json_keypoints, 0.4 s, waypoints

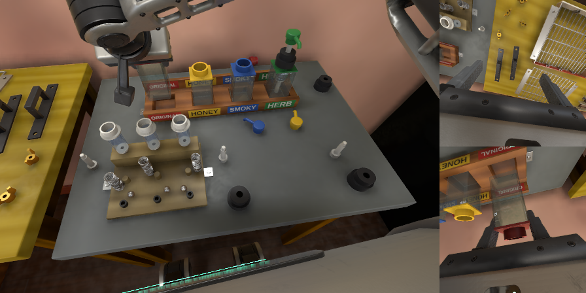R 517 55 957, 68 -4 -73, 5 100 0, 52. L 413 372 1106, 0 0 -100, 0 100 0, 110. Base. Head -11 56. Camera 110 -14 1210, 55 -11 -83, -20 -98 0
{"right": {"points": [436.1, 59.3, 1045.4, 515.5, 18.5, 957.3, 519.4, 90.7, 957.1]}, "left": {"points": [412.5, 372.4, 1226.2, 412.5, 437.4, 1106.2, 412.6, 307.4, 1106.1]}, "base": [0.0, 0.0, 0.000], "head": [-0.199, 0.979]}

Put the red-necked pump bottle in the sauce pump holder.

{"right": {"points": [446.7, 57.2, 1016.1, 526.2, 19.6, 928.1, 529.9, 85.8, 928.0]}, "left": {"points": [412.2, 372.2, 1226.3, 412.1, 437.2, 1106.3, 412.3, 307.2, 1106.3]}, "base": [-0.3, 0.0, 0.000]}
